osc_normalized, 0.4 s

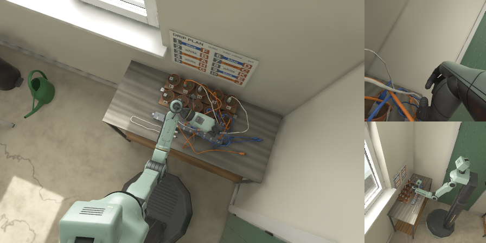R 580 -202 150, 2 -64 -76, -23 -75 62, 13, tips 22 34 129, 23 79 131, 8 52 89, -13 49 80. Base. Camera 231 -148 1519, 22 10 -97, 38 -92 0

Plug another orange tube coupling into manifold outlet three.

[-0.029, -0.305, -0.101, 0.128, -0.272, -0.326, 0.78, 0.000, 0.000, 0.000, 0.000, 0.000, 0.000, 0.000, 0.000, 0.000, 0.000, 0.000, 0.000, 0.000, 0.000, 0.000]
